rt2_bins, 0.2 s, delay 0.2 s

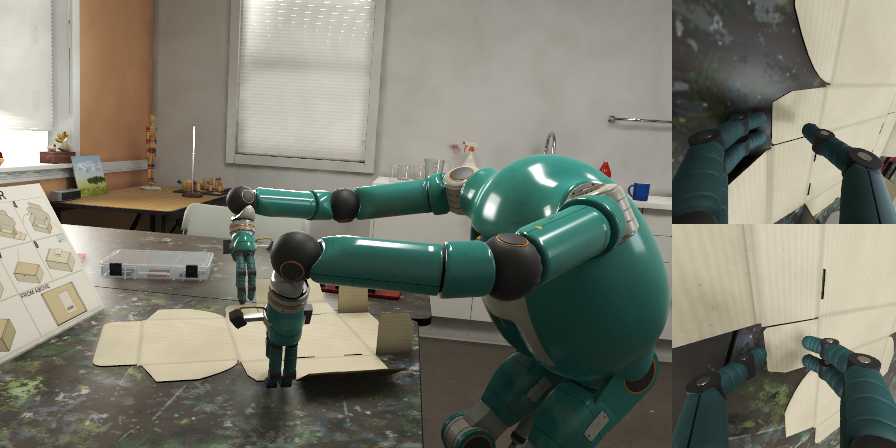R 657 -211 773, 0 46 -89, 0 89 46, 38, tips 0 -28 145, 12 28 146, -12 28 146. L 666 188 772, 0 -47 -88, -1 -88 47, 39, tips 0 29 145, 12 -27 146, -12 -27 146. Base. Camera 854 1056 1144, -30 -94 -15, -95 30 6

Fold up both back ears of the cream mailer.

0 127 134 128 128 128 128 171 128 127 128 128 128 128 128 128 128 128 121 128 128 128 128 173 128 128 128 128 128 127 128 128 128 128 128 128
